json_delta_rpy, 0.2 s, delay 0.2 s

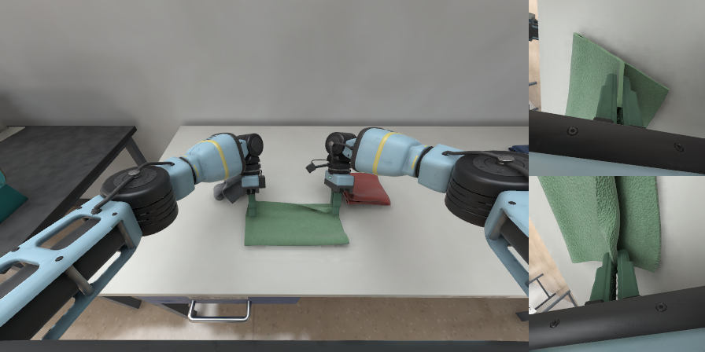R 518 -225 828, -58 2 -82, 82 -1 -58, 4. L 512 37 827, -61 -6 -79, 79 7 -61, 3. Base. Head 0 46. Camera 192 0 1318, 70 0 -72, 0 -100 0

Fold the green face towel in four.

{"right": {"position": {"x": 0.1, "y": 0.0, "z": 0.9}, "rotation": {"roll": 0.0, "pitch": -0.1, "yaw": -0.5}, "grip": 0.13}, "left": {"position": {"x": -0.8, "y": -0.1, "z": 0.8}, "grip": 0.12}}
